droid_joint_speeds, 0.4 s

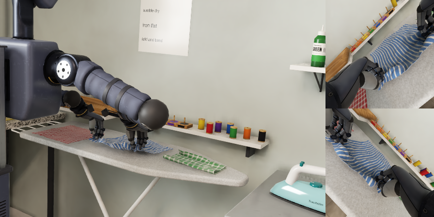R joints -5 74 -26 137 -159 52 -125, 398 -266 922, 11 2 -99, 97 20 11, 0, tips 16 56 118, 28 58 125, 4 58 125, -12 52 122, -28 55 109. L joints 56 16 -91 118 13 -93 84, 416 -54 923, 11 -2 -99, -97 22 -11, 0, tips 19 -47 122, 24 -59 126, 4 -49 122, -13 -51 122, -28 -52 109. Torso joints 759. Base. Camera -926 -1122 1403, 86 47 -19, 49 -87 7

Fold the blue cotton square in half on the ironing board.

[0.01, 0.03, 0.02, 0.02, 0.04, 0.01, 0.01, 1.00, 0.000, 0.000, 0.000, 0.000, 0.000, 0.000, 0.000, 0.000, 0.000, 0.000, 0.000, 0.000, 0.000, 0.000, 0.000, 0.04, -0.01, 0.00, 0.02, 0.04, -0.02, 0.01, 1.00, 0.000, 0.000, 0.000, 0.000, 0.000, 0.000, 0.000, 0.000, 0.000, 0.000, 0.000, 0.000, 0.000, 0.000, 0.000, 0.006, 0.000, 0.000, 0.000]
